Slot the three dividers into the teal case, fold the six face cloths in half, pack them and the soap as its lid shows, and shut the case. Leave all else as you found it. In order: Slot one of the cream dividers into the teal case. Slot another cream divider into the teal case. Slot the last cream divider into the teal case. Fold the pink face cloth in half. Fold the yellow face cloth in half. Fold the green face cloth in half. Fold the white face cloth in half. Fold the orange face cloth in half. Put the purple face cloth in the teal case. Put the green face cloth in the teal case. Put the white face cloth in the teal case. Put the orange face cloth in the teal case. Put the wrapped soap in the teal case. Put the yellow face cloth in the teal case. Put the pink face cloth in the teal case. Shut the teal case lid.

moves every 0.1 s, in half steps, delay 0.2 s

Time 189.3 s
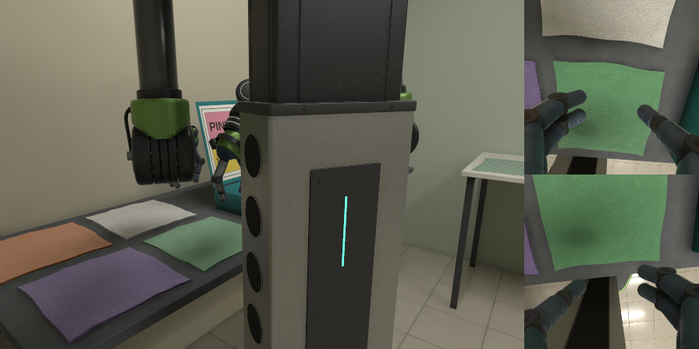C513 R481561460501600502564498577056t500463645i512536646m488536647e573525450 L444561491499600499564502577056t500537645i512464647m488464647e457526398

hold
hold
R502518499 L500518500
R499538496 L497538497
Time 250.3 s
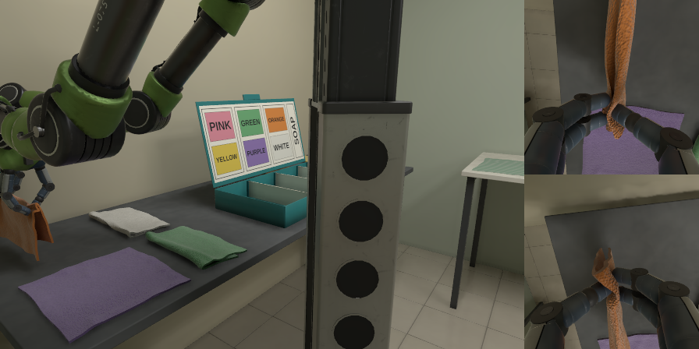C513 R333563469501600501564498577000t500493641i512509644m488509644e430512468 L370563438499600499564502577001t500508642i512490645m488490644e434513380

R501498496 L503498495
hold
hold
hold
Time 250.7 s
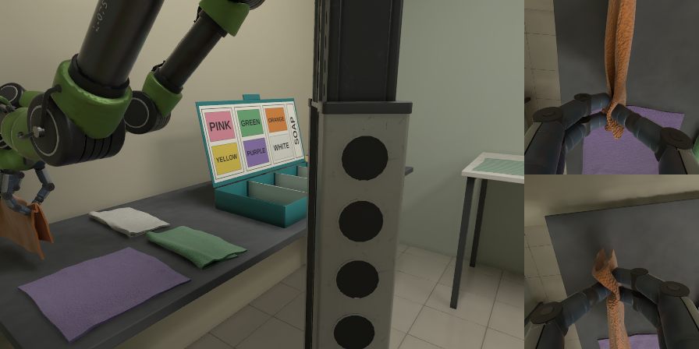C513 R333563469501600501564498577000t500493641i512509644m488509644e430512468 L370563438499600499564502577001t500508642i512490645m488490644e434513380

hold
hold
hold
hold
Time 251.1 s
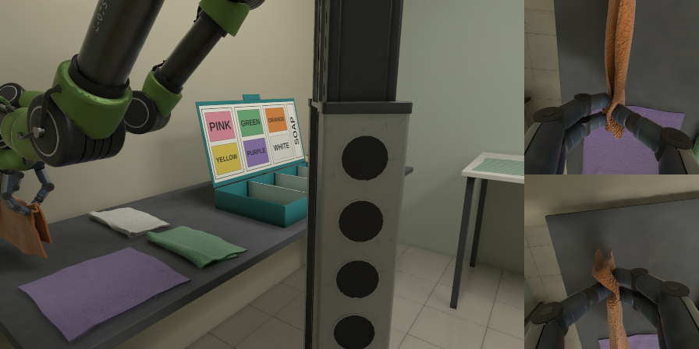C513 R333563469501600501564498577000t500493641i512509644m488509644e430512468 L370563438499600499564502577001t500508642i512490645m488490644e434513380

hold
hold
hold
hold
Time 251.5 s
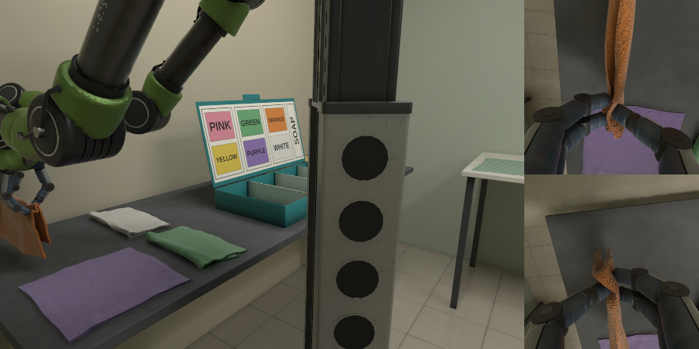C513 R333563469501600501564498577000t500493641i512509644m488509644e430512468 L370563438499600499564502577001t500508642i512490645m488490644e434513380

hold
hold
hold
R502506499 L504508499
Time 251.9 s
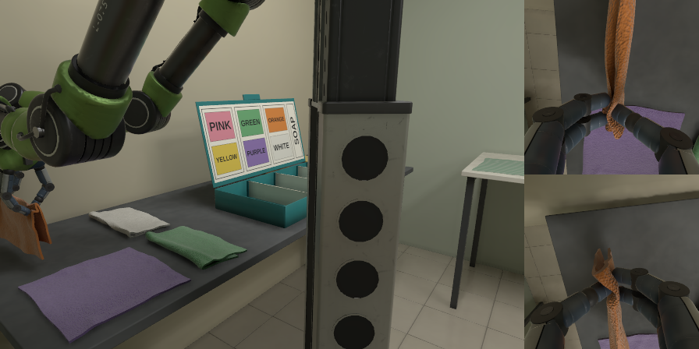C513 R333563469501600501564498577000t500493641i512509644m488509644e430512468 L370563438499600499564502577001t500508642i512490645m488490644e434513380

R504514501 L506516500
R508528506 L510530505
R512536511 L514536511
R517540516 L517540516
